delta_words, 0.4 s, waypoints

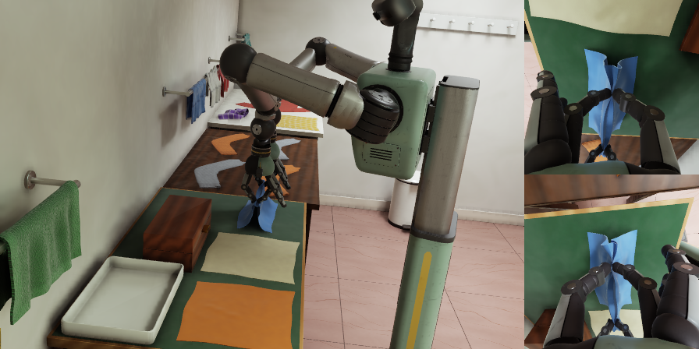R 55 640 1768, -1 100 -1, 100 1 -9, 0, tips 0 -9 146, 23 77 145, 0 8 148, -23 88 141. L 35 641 1606, 0 100 0, -100 0 9, 0, tips 0 10 144, 23 -87 141, 0 -7 145, -23 -78 145. Base. Camera 733, 3 33 94, 100 -8 0

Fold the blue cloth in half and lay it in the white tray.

R up 8 ccw 1 open 1t500516492i500500500m500474485r500502499 L up 9t500492496i500498499m500513494r500500500 B500500500
